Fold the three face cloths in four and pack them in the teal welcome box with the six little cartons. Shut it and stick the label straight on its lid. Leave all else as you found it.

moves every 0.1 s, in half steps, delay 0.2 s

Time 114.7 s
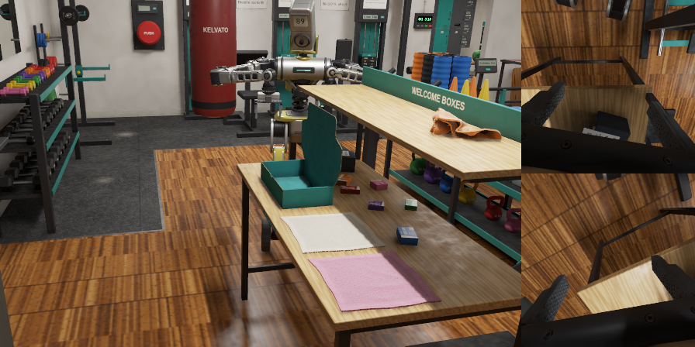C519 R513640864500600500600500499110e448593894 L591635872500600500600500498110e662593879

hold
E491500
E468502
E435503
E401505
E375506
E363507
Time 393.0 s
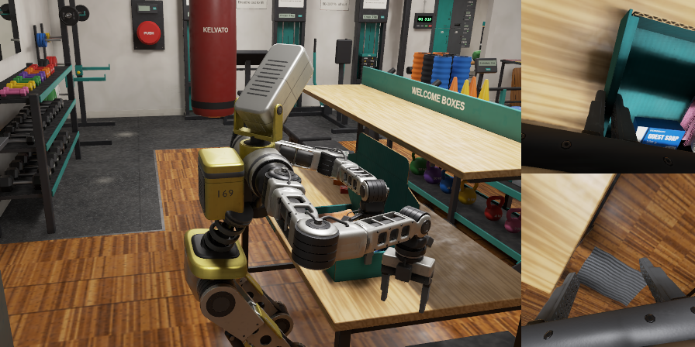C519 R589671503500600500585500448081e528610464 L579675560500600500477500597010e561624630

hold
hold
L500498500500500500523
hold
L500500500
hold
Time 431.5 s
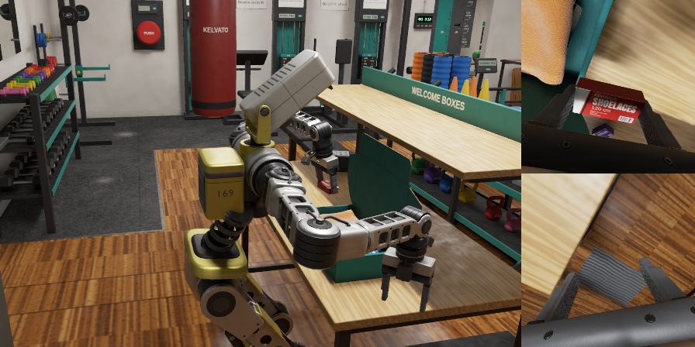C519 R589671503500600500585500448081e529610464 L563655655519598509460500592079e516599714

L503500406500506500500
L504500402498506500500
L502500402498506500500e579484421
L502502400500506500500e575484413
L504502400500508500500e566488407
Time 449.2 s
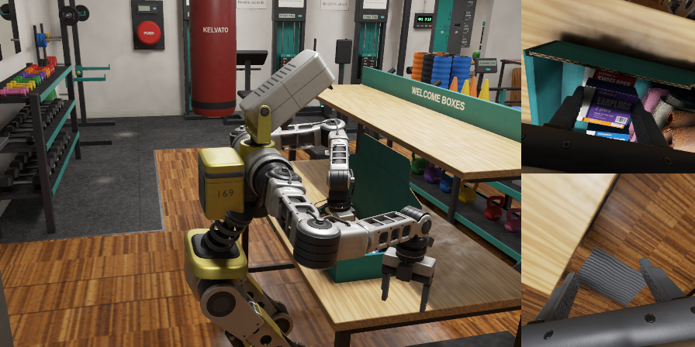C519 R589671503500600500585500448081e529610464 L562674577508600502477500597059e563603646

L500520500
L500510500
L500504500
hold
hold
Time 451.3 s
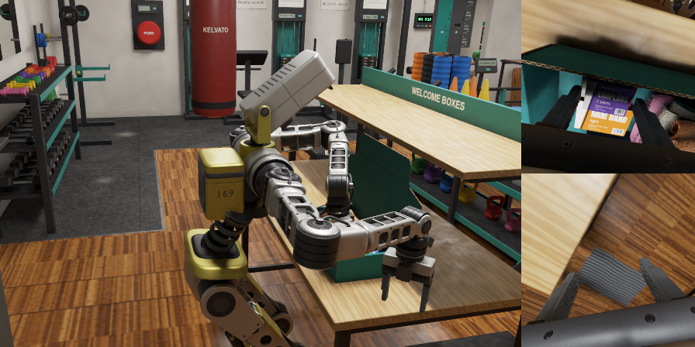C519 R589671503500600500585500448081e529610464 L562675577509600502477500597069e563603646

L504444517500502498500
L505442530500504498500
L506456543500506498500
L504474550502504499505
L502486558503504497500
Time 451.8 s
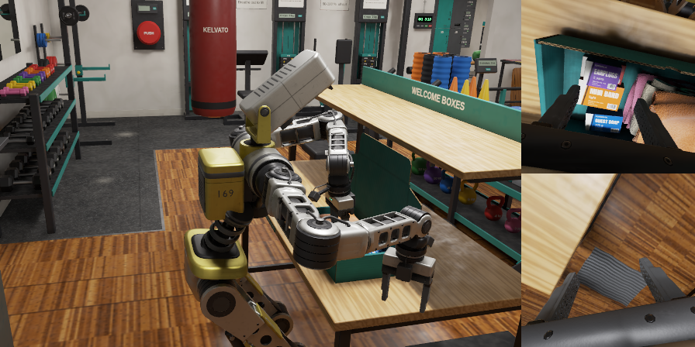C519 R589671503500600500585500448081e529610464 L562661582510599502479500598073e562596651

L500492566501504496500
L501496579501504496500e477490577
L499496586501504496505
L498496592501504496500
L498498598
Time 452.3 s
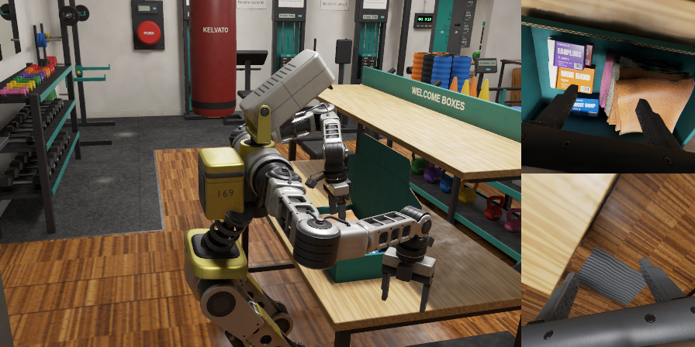C519 R589671503500600500585500448081e529610464 L563658600513599502483500599083e558593668

L499498605503502497500
L498498607503504497505
L498496607503504497500
L498498609501504496500e405512586
L498498607501504496500e396512579
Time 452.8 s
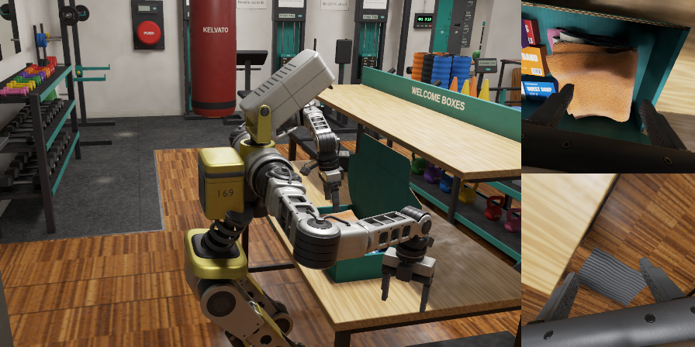C519 R589671503500600500585500448081e529610464 L563657627517599502487500599088e543594694

L501498603501504496504
L503498597503502497500
L502502593503502497500
L509506591501506494500
L516510593500508492500
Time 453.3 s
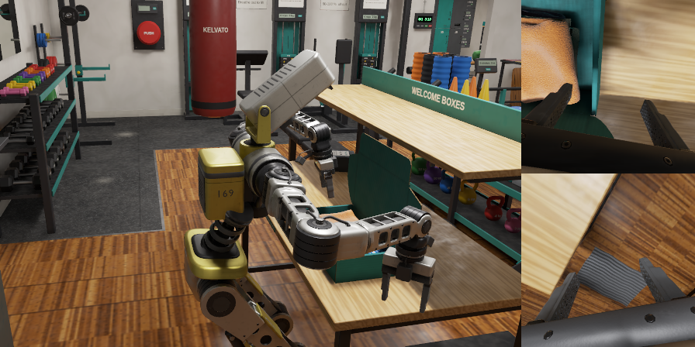C519 R589671503500600500585500448081e529610464 L563656654520598503490499599092e516599713

L527516593500508490500
L537522593501508488500
L544526589501508488500
L550528582500510490503
L555528569500510490500
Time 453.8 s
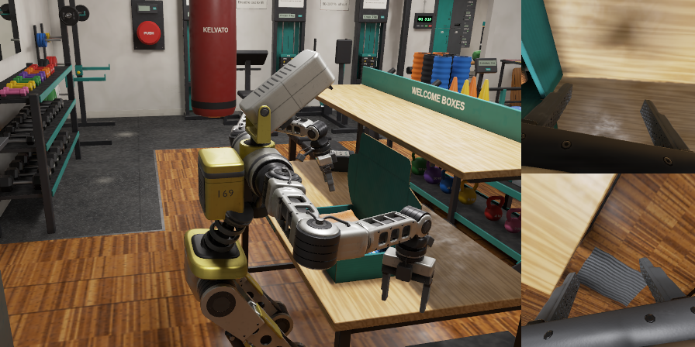C519 R589671503500600500585500448081e529610464 L569661679529596500497500600092e495607719

L557526553501508488500
L560520533501506488500e523498497
L565516520501504486500e536494496
L578512511500502484500
L587512507499500485500
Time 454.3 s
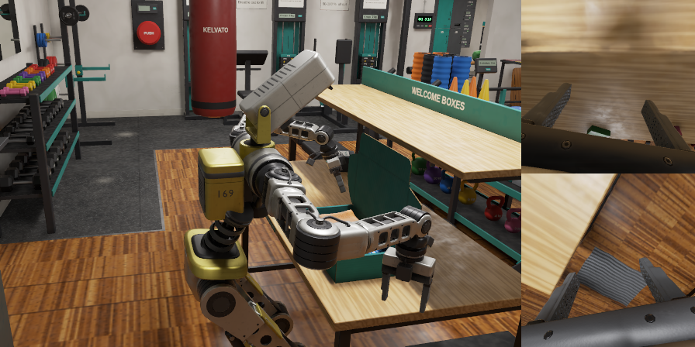C519 R589671503500600500585500448081e529610464 L584667693538592498504500600095e495609719

L597510507499500485500
L600510504500500484500
L600510502500500484500
L597508501500500484500e568508474
L591508500499498485500e564506473
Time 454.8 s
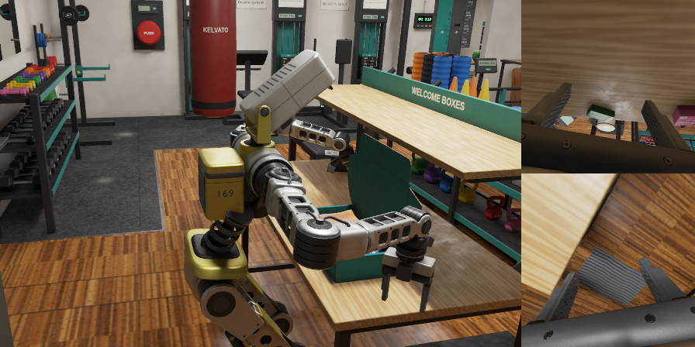C519 R589671503500600500585500448081e529610464 L609671696551586498505500600095e510610716

L581508499499498489500
L575510498498500491500
L572508499500500492500
L568510498499500494500
L563508497499500494500
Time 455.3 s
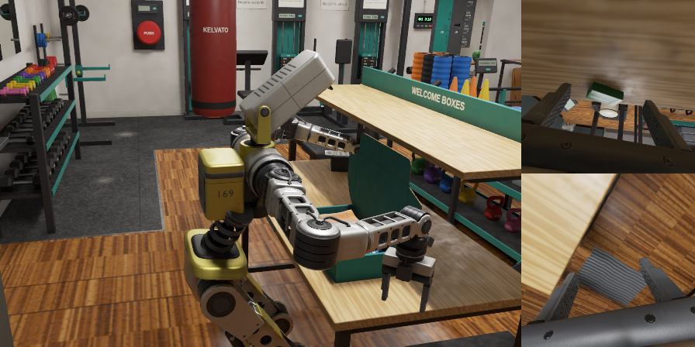C519 R589671503500600500585500448081e529611464 L631673696559580497505500600095e527613709

L548508499
L533504500501500496500
L516502500
hold
hold
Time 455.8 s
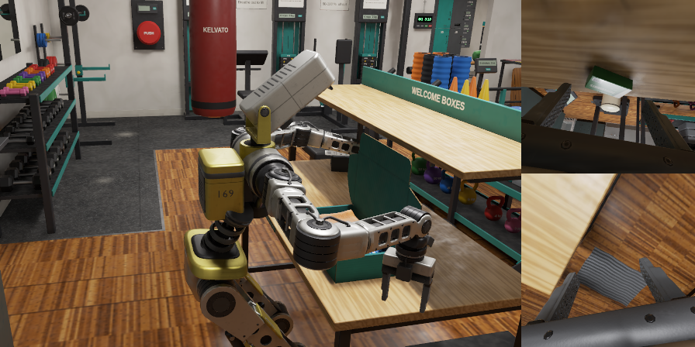C519 R589671503500600500585500448081e529611464 L644675695563578497505500600095e539618700

hold
L508508502500506498497
L516518504499512498496
L522526501499520498500
L525528500499522496500
L523528499501518496500
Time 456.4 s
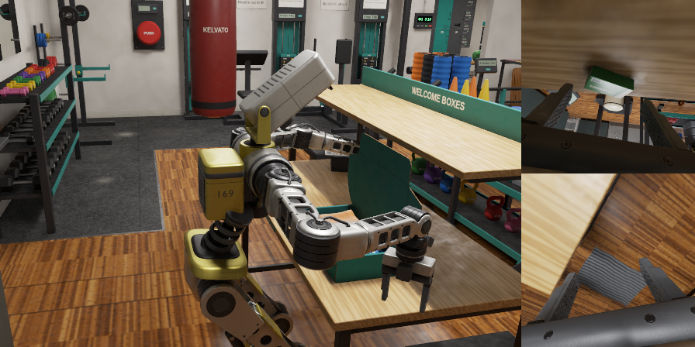C519 R589671503500600500585500448081e529611464 L646677696563577494509500600091e540620698

L521524499501510496500
L519520497500504498500
L517520498
L511516497
L505510495
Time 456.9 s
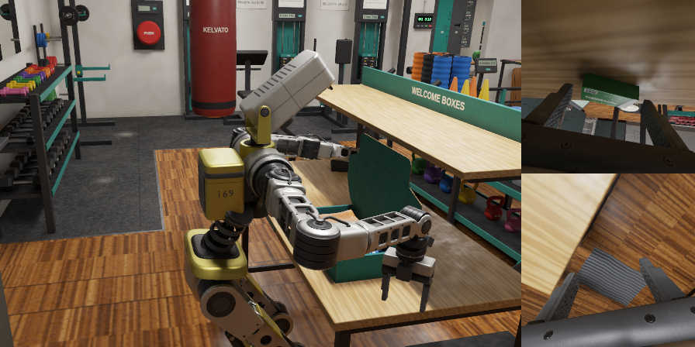C519 R589671503500600500585500448081e529611464 L652683696564575485522500598091e548627688

hold
hold
L502500500
hold
hold
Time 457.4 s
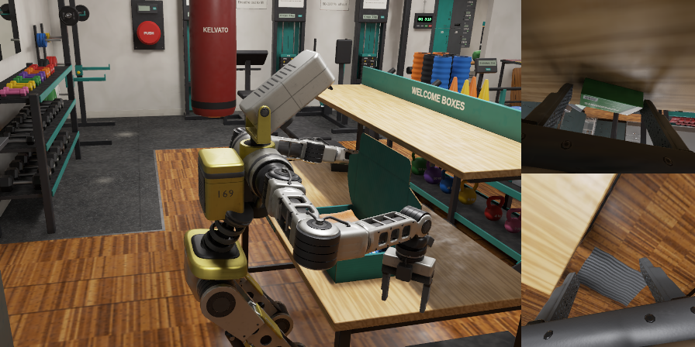C519 R589671503500600500585500448081e529611464 L653686695564575486522500598091e550629683

L500500502500500500497
hold
L500500500
L500500498500500500497
hold
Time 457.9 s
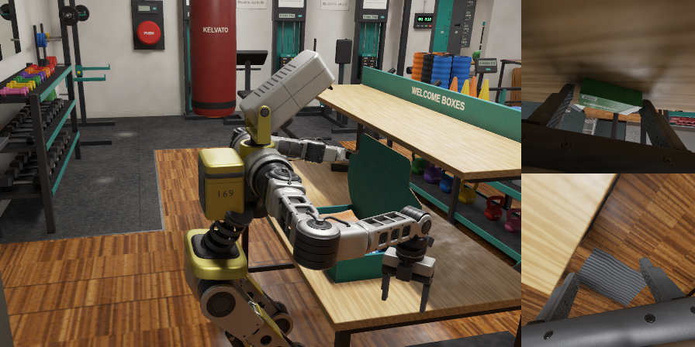C519 R589671503500600500585500448081e529611464 L654686695564575486522500598088e551629683

L500500500500500500497
L500500502
L500500502500500500497
L500500500
L500500500500500500497
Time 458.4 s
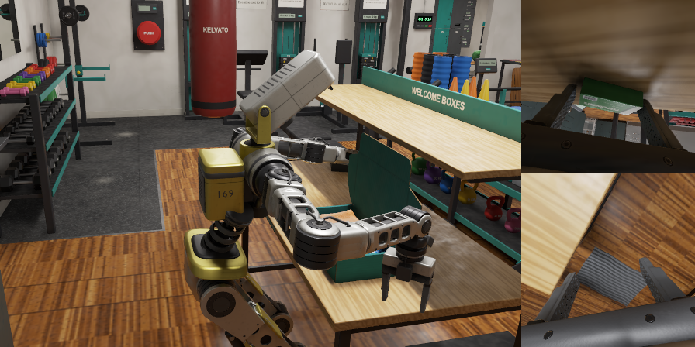C519 R589671503500600500585500448081e529611464 L654686695564575486522500598082e551629682

hold
L500500500500500500497
hold
L500500500500500500497
hold
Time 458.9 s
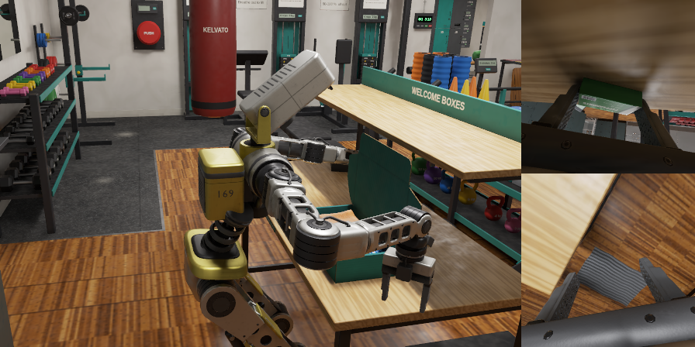C519 R589671503500600500585500448081e529611464 L654686695564575486522500598073e551629682

hold
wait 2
L498488500
L494474501
L485462502
L475462502e461468558
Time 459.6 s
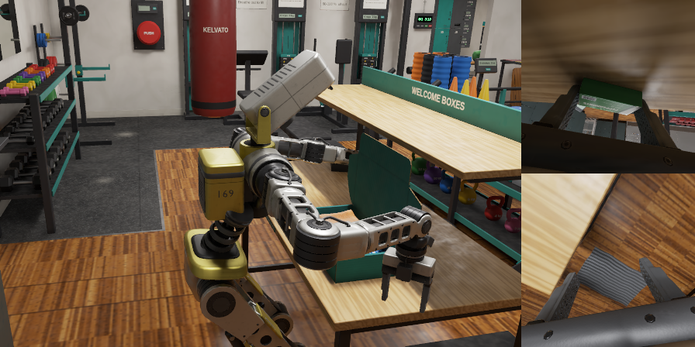C519 R589671503500600500585500448081e529611464 L653685695564575486522500598071e550628684

L464466504
L456472504500500502500
L443480507501500504500
L428484507501500506500
L413488510500500508500
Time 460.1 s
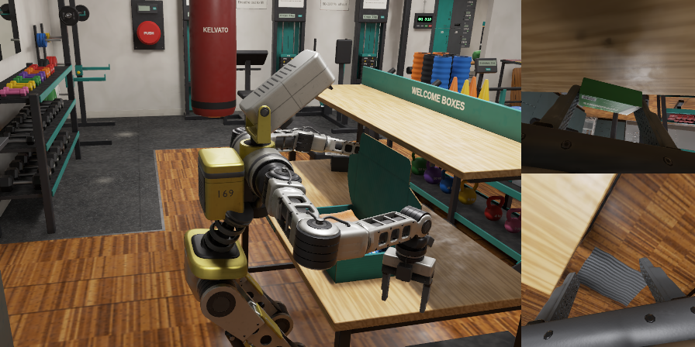C519 R589671503500600500585500448081e529610464 L646676696564576486522500598071e540621698

L405488508500502508500
L402488507501502506500
L402486505501500506500e418474540
L401486502501492506500
L402484498501486506500
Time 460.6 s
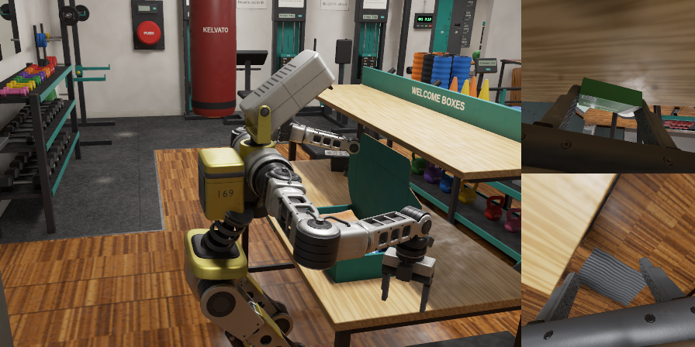C519 R589671503500600500585500448081e529610464 L623672698559579487522500598071e520616713

L397482493501484506500
L396480489501482506500
L399480485501482506500
L408480481501482506500
L423480477501482504500
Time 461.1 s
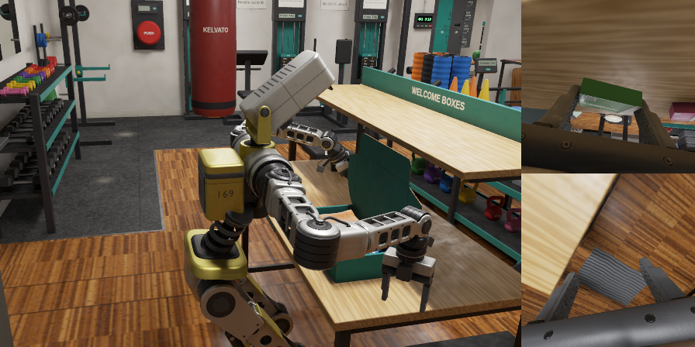C519 R589671503500600500585500448081e529611464 L596668697556582494509500600071e496612719

L441478473501482504500
L460476463499486504500
L473474450499492504500
L479472433500494502500
L481470417500496502500
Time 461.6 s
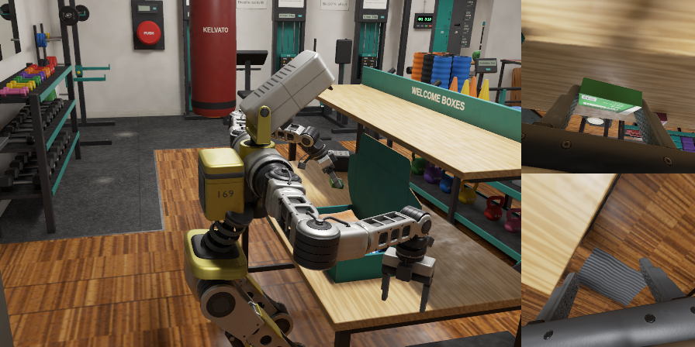C519 R589671503500600500585500448081e529611464 L577662690553585503493500600071e482611719

L484472405500496502500e564484499
L486474400500494502500e588476493
L490480399500494502500e604476486
L496488400500494502500e617478475
L501494403e620480464
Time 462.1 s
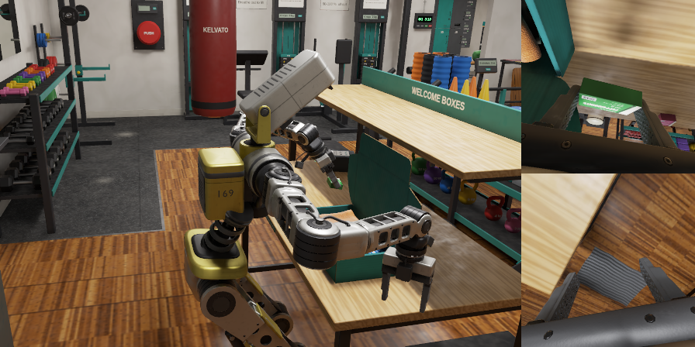C519 R589671503500600500585500448081e529610464 L572655668552585506488500599071e496608719

L503498404500496500500e621478452
L508500401498496500500
L515500399498496500500
L521500396500496500500
L524500395500496500500
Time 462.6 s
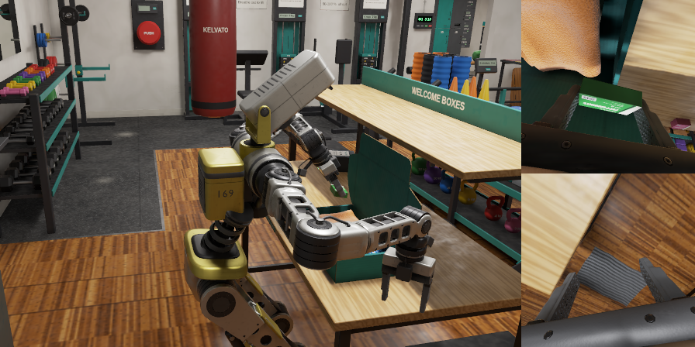C519 R589671503500600500585500448081e529611464 L572653642551586508484500599071e528602708

L527500398e581488396
L529500400498498500500
L527500406498498500500
L528500412500496500500
L525498424
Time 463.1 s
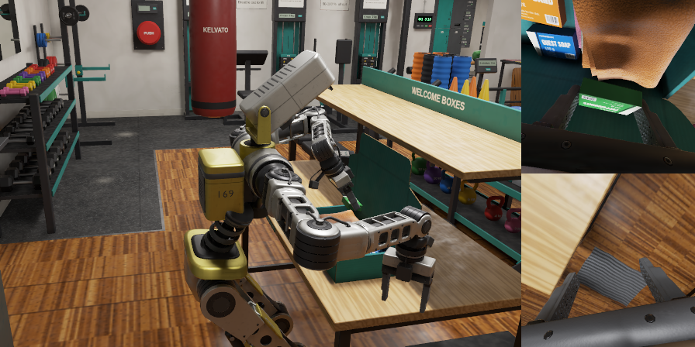C519 R589671503500600500585500448081e529611464 L579653615551586510480500598071e553600681

L523500433500498500500
L518506445498498500500
L515516454
L511540464e509516463
L509560471
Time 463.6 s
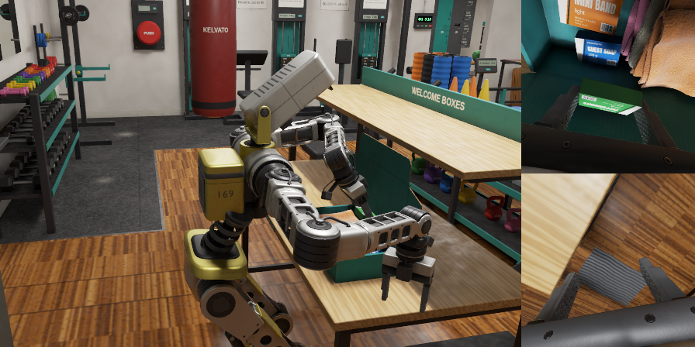C519 R589671503500600500585500448081e529611464 L585654595550586512477500597071e561601661

L511564480
L513556491500500500500
L516546500
L518538502
L517528504
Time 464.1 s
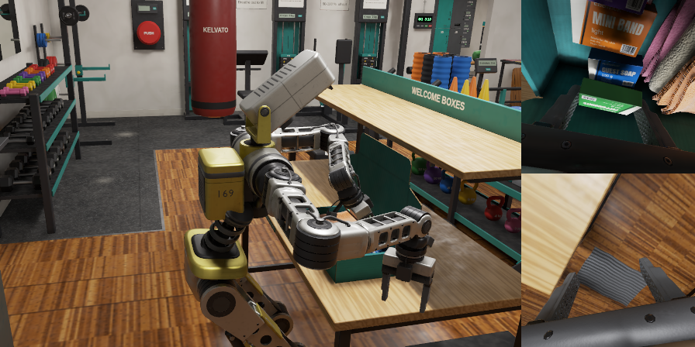C519 R589671503500600500585500448081e529610464 L588667588550586512477500597071e563608653

L513516505
L507508504
hold
hold
hold
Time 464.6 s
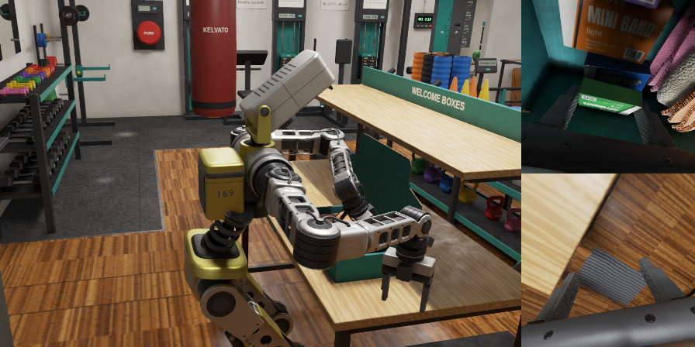C519 R589671503500600500585500448081e529610464 L592674589550586512477500597071e563612654

L500506500
L500514500
L500520500
L500518500
Le500496498
hold
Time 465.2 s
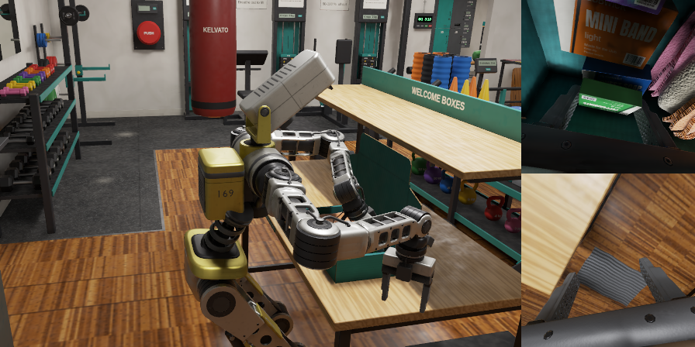C519 R589671503500600500585500448081e529610464 L592677589550586512477500597071e563614653

hold
L500502500500500500496
hold
hold
L500500500500500500506
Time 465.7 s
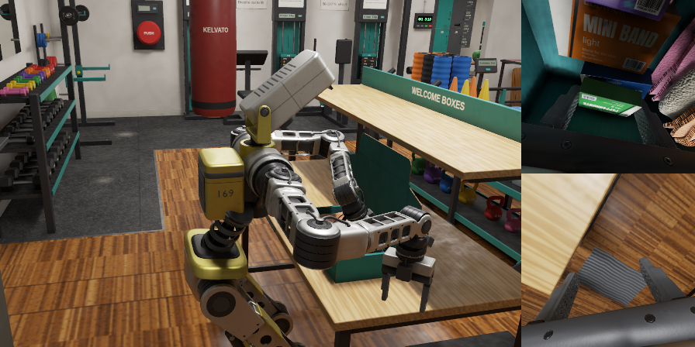C519 R589671503500600500585500448081e529610464 L592678589550586512477500597071e563613653

hold
hold
L500500500500500500508
hold
L500500500500500500510
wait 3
L491480496
L481458493
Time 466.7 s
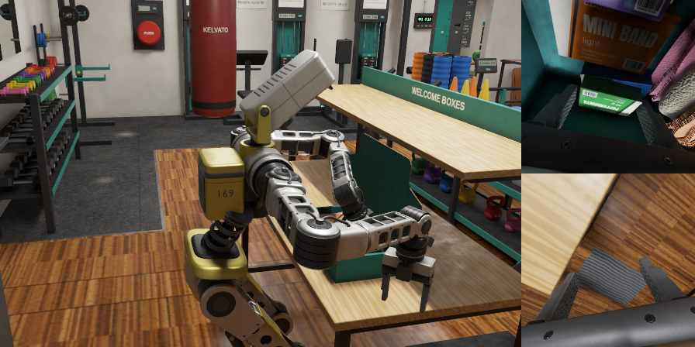C519 R589671503500600500585500448081e529610464 L592678589550586512477500597080e563613653

L467444492500500502500
L454440493499500504500
L435444496497500512500
L418454498497500520500
L419466501496500524500e499486506
